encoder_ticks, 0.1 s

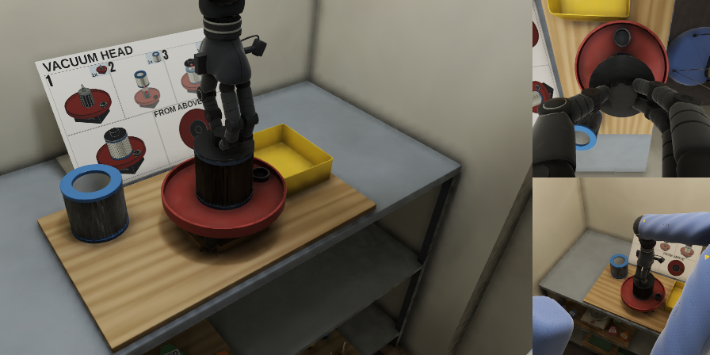R joints 133 10 -136 104 -46 33 1, 747 -13 232, 0 -1 -100, -100 3 0, 32, tips 0 -28 176, 15 25 177, -15 27 177. Torso joints 616. Base. Camera 116 386 679, 63 -50 -59, -59 -80 5
3563,2166,504,3229,1523,2427,2055,32,0,-28,176,15,25,177,-15,27,177,616,0,0,2048

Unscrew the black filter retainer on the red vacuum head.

3586,2142,463,3234,1585,2445,1800,17,0,0,164,15,6,170,-15,5,170,617,0,0,2048
